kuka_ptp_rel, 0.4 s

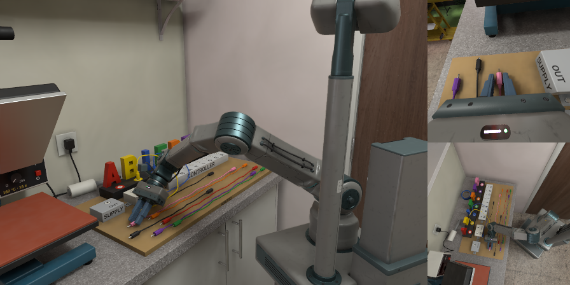R joints 94 -54 126 94 97 82 56, 320 570 35, -40 65 -65, 85 52 0, 19. Torso joints 491. Base. Camera -652 690 568, 89 -36 -29, -38 -92 -2

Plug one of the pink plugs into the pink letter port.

PTP_REL {A1 -0.02, A2 -0.22, A3 0.14, A4 0.01, A5 0.21, A6 -0.12, A7 -0.14}
